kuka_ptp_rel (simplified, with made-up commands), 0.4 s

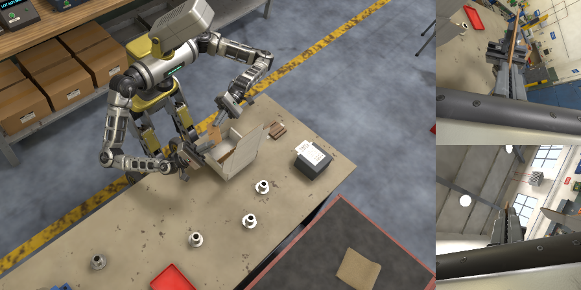R joints 28 40 -19 104 0 27 -42, 519 -177 292, 47 61 64, 60 32 -74, 2. L joints 84 31 -68 106 -91 30 50, 461 -95 280, 27 -94 -19, -60 -32 73, 2. Torso joints 341. Base. Camera 1026 -787 1429, -35 45 -82, 71 70 8

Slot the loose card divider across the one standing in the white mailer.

R: GRIP(33.8)
L: GRIP(0.1)
